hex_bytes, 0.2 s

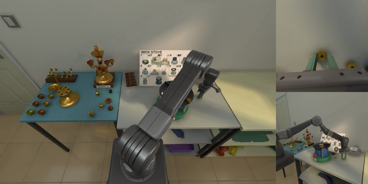R 502 777 648, 0 100 -1, -77 0 -63, 27. Base. Head 0 48. Camera 1575, 0 75 67, 100 0 0

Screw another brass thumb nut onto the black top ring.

7DE8466F880B7EB756C9D800800800800800
